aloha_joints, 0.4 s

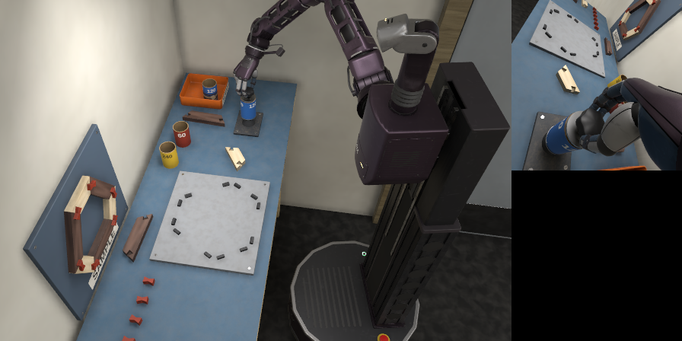R joints -25 128 -24 95 12 41 71, 404 -404 158, 0 0 -100, 64 77 0, 32, tips 12 17 104, 20 61 105, 5 62 105, -8 34 53, -18 33 47. Torso joints 691. Base. Camera 434 793 1165, -3 -64 -77, -100 5 0
[-0.441, 2.232, -0.424, 1.660, 0.218, 0.716, 1.241, 0.39, 0.012, 0.017, 0.104, 0.020, 0.061, 0.105, 0.005, 0.062, 0.105, -0.008, 0.034, 0.053, -0.018, 0.033, 0.047, 0.691, 0.000, 0.000, 0.000]

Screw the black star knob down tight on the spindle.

[-0.228, 2.255, -0.520, 2.057, 0.598, -0.098, 1.577, 0.21, 0.015, 0.046, 0.095, 0.018, 0.045, 0.101, 0.005, 0.046, 0.100, -0.008, 0.034, 0.051, -0.017, 0.033, 0.045, 0.691, 0.000, 0.000, 0.000]
